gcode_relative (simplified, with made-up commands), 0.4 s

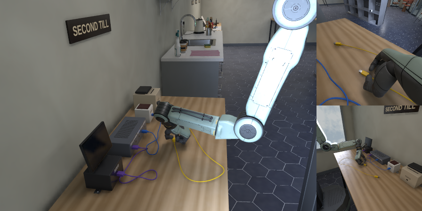R 506 -212 18, 40 -31 -86, -84 -51 -21, 6, tips 22 39 128, 24 75 130, 8 52 87, -13 49 78. Base. Camera 228 865 668, 29 -88 -38, -96 -29 -5

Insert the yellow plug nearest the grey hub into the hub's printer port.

G91 G1 X-0.3 Y-3.0 Z-1.7 A0.4 B-1.1 C-1.0 S4.8
M100 (thumb) 0.2 1.3 -0.1
